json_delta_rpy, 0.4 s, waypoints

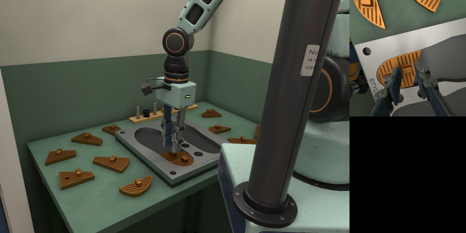R 282 261 923, 0 1 -100, 77 64 1, 28. Base. Camera -376 280 1284, 92 -3 -39, -1 -100 5

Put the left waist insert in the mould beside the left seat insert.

{"arm": {"position": {"x": -31.1, "y": 82.3, "z": 9.0}, "rotation": {"roll": -0.4, "pitch": -0.1, "yaw": 26.5}}}
